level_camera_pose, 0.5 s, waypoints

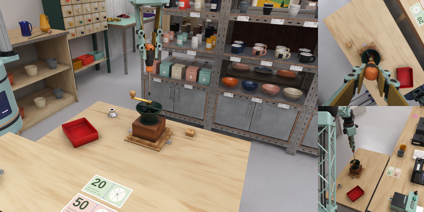R -32 231 817, 0 100 0, -91 0 -42, 31. Base. Camera 1417, 1 49 87, 100 -2 0
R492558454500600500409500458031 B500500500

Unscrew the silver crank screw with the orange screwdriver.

R492561455500600500407500536022 B500499500
